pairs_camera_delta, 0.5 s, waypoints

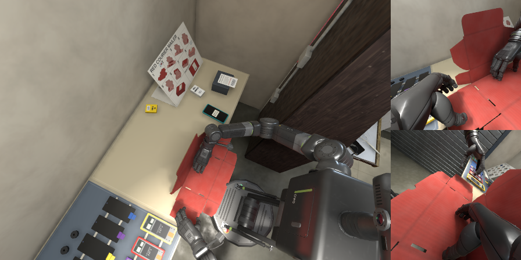R 51 187 1004, 0 43 90, -46 80 -38, 89, tips 14 -6 124, 22 99 125, 4 99 126, -13 99 122, -27 97 106. L -22 396 839, 3 -11 99, 81 59 4, 64, tips 15 -7 124, 21 -87 125, 4 -86 125, -12 -87 121, -27 -88 110. Base. Camera 1873, 2 -39 -92

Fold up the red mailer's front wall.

R: position x=+1 y=+3 z=+15 rotation rx=+1.4 ry=+1.8 rz=+0.3 grip=-13 thumb thumb_x=-5 thumb_y=+5 thumb_z=+0 index index_x=+0 index_y=+0 index_z=+0 middle middle_x=-5 middle_y=+4 middle_z=+1 ring ring_x=+0 ring_y=+0 ring_z=+0 little little_x=-1 little_y=+3 little_z=-2 | L: position x=+35 y=-15 z=+2 rotation rx=+10.1 ry=-2.2 rz=+0.0 grip=-14 thumb thumb_x=+0 thumb_y=-4 thumb_z=+0 index index_x=+0 index_y=+5 index_z=+0 middle middle_x=+0 middle_y=+4 middle_z=+0 ring ring_x=+0 ring_y=+5 ring_z=+0 little little_x=+0 little_y=+2 little_z=+0 | base forward=+0 left=+0 turn_left=+0.0
